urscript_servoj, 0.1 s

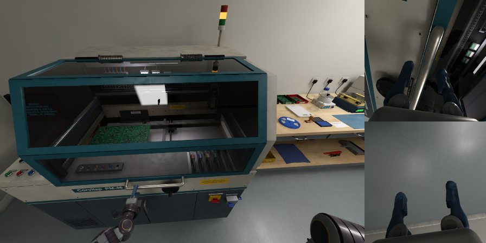R joints 103 25 -7 124 -1 22 -26, 204 -306 76, 0 0 -100, 0 -100 0, 72. L joints 68 24 45 59 -31 42 22, 588 213 138, 97 -2 -26, 26 0 97, 42. Torso joints 656. Base. Head -5 38. Camera 246 -7 874, 78 -6 -62, -8 -100 0
servoj([1.8062, 0.4418, -0.1193, 2.1660, -0.0175, 0.3833, -0.4624]) # right
rq_move(0) # right
servoj([1.1899, 0.4151, 0.7804, 1.0251, -0.5357, 0.7244, 0.3914]) # left
rq_move(107) # left
set_torso([0.656])
set_base([0.000, 0.000, 0.0000])
set_head([-0.0811, 0.6690])

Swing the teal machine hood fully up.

servoj([1.1221, 0.3111, 0.8271, 0.7615, -0.4410, 0.5992, 0.4868]) # left
rq_move(116) # left
set_base([0.000, 0.000, 0.0002])
